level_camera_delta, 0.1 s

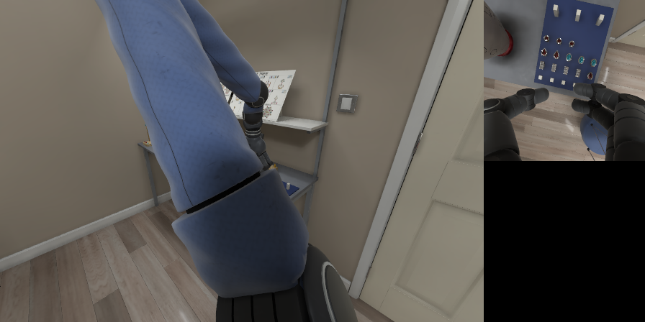R 56 365 760, 6 98 16, 81 5 -58, 38, tips 0 -37 163, 15 24 160, -15 23 160. Base. Head -72 22. Camera 1284, 0 38 92, 100 0 0

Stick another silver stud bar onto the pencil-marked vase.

R519554468495505501489t500508496i500497500m500497500 B500500500 E500500
